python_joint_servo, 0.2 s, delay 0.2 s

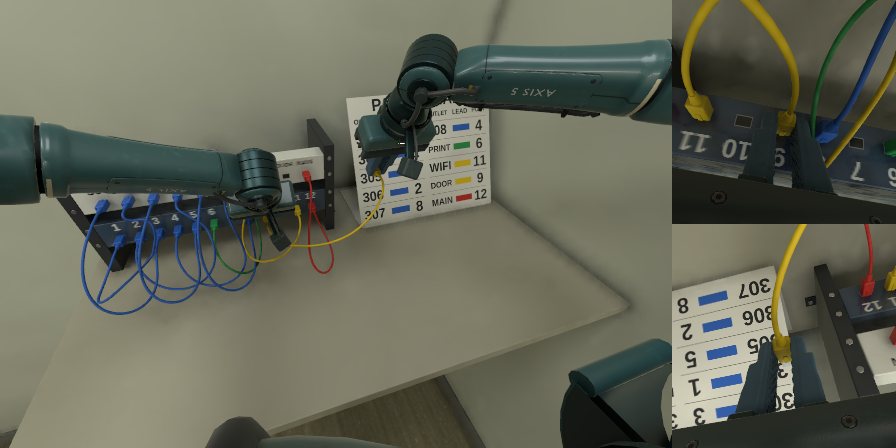R joints 121 52 -111 108 -97 69 -122, 540 -238 198, 52 0 -85, 1 100 0, 13. L joints 108 4 -119 82 -111 58 -91, 600 -22 95, 64 -1 -76, 2 100 1, 13. Torso joints 441. Base. Head -17 39. Camera 112 -26 445, 74 -23 -63, -30 -95 0
right.servo_j([2.108, 0.907, -1.943, 1.878, -1.699, 1.213, -2.137])
right.gripper.move(0.013)
left.servo_j([1.886, 0.062, -2.085, 1.434, -1.939, 1.015, -1.581])
left.gripper.move(0.013)
torso.move(0.441)
base.move(0.000, 0.000, 0.000)
head.move(-0.301, 0.681)

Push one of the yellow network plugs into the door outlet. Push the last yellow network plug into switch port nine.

right.gripper.move(0.007)
left.servo_j([1.885, 0.060, -2.084, 1.431, -1.930, 1.017, -1.588])
left.gripper.move(0.023)
